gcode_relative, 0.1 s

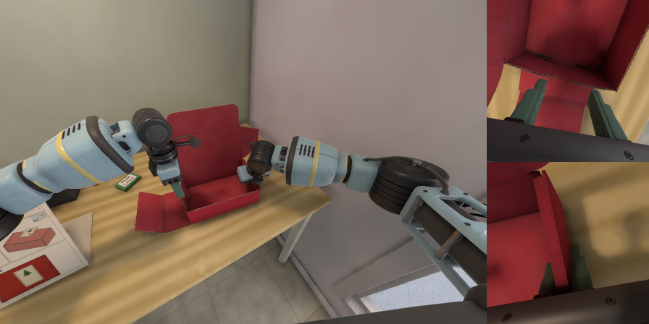R 613 -72 23, 37 12 -92, 27 -96 -2, 10. L 529 159 121, -1 -2 -100, -95 -30 1, 55. Base. Camera 192 -9 518, 73 -7 -68, -10 -100 0

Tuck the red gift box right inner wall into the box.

T1 G91 G1 X0.0 Y0.0 Z0.0 A0.0 B0.0 C0.0 S8.5
T2 G91 G1 X-8.2 Y14.7 Z-3.9 A0.2 B-0.5 C7.1 S22.0
